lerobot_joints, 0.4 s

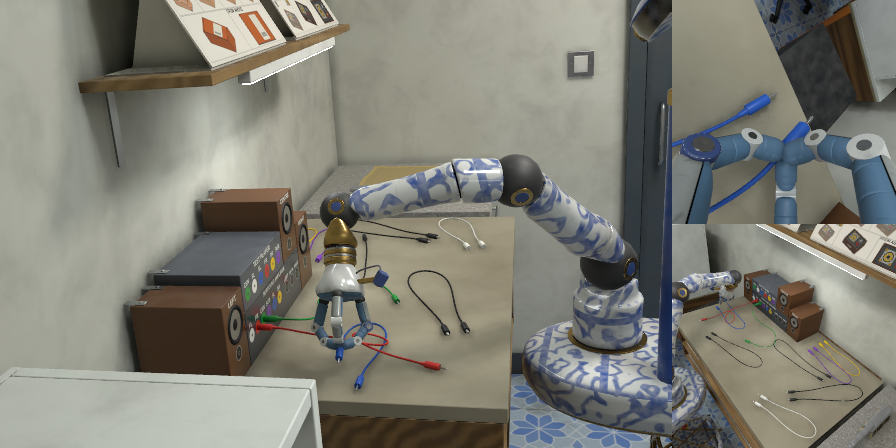R joints -56 43 -42 68 62 79 -33, 492 439 64, -12 53 -84, 75 61 27, 1, tips 0 -8 133, 6 4 130, -8 7 133. Torso joints 379. Base. Camera 29 1586 687, 35 -89 -30, -94 -34 -8
{"j1.pos": -56.4, "j2.pos": 43.3, "j3.pos": -42.4, "j4.pos": 67.9, "j5.pos": 61.8, "j6.pos": 78.5, "j7.pos": -33.2, "grip.pos": 1, "thumb_x.pos": 0.0, "thumb_y.pos": -8.2, "thumb_z.pos": 132.7, "index_x.pos": 5.7, "index_y.pos": 3.7, "index_z.pos": 129.6, "middle_x.pos": -8.4, "middle_y.pos": 6.9, "middle_z.pos": 132.6, "t1.pos": 379.3, "forward.pos": 0.0, "left.pos": 0.0, "turn_left.pos": 0.0}

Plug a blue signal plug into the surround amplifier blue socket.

{"j1.pos": -55.9, "j2.pos": 42.7, "j3.pos": -42.5, "j4.pos": 68.2, "j5.pos": 61.6, "j6.pos": 78.9, "j7.pos": -33.2, "grip.pos": 0, "thumb_x.pos": 0.0, "thumb_y.pos": -1.6, "thumb_z.pos": 128.2, "index_x.pos": 2.2, "index_y.pos": 0.7, "index_z.pos": 126.9, "middle_x.pos": -1.4, "middle_y.pos": 0.6, "middle_z.pos": 126.2, "t1.pos": 379.4, "forward.pos": 0.0, "left.pos": 0.0, "turn_left.pos": 0.0}
